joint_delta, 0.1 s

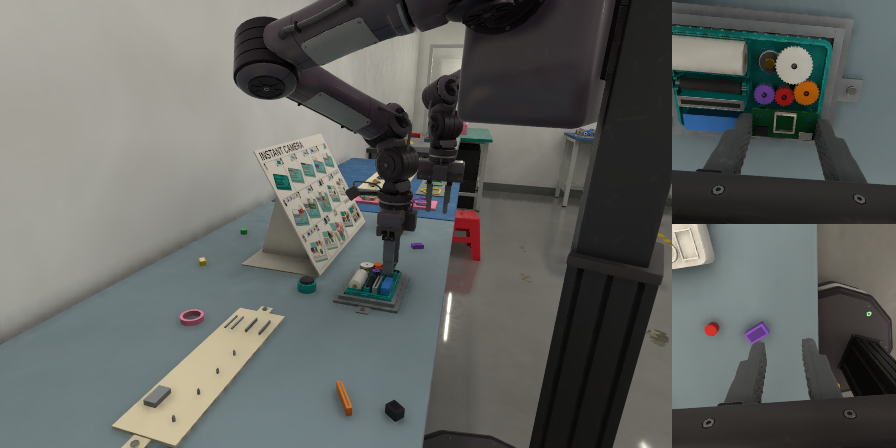R joints 88 65 -122 131 -64 -22 41, 289 -241 110, 0 0 -100, -94 -34 0, 30. L joints 72 15 -115 111 -68 -26 24, 265 26 51, -1 0 -100, 33 -94 0, 53. Torso joints 779. Base. Camera -124 741 391, 57 -76 -31, -80 -61 3

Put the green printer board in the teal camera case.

L494498496494506494496497 B500500500
